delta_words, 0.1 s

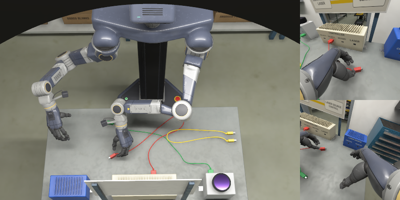R -393 1718 607, 37 93 0, -1 0 -100, 96, tips 15 -12 123, 21 106 124, 4 106 125, -13 107 122, -28 104 102. L -162 1813 513, -38 85 -35, -65 2 76, 23, tips 15 -28 124, 24 -66 125, 7 -66 125, -10 -41 66, -22 -39 60. Base. Camera 1866, 0 92 40, 100 0 0

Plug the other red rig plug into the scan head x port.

R right 0 L left 6 down 19 near 4 tipaway 0 open 1t500500500i500500500m500500500r500500500l500500500 B500500500
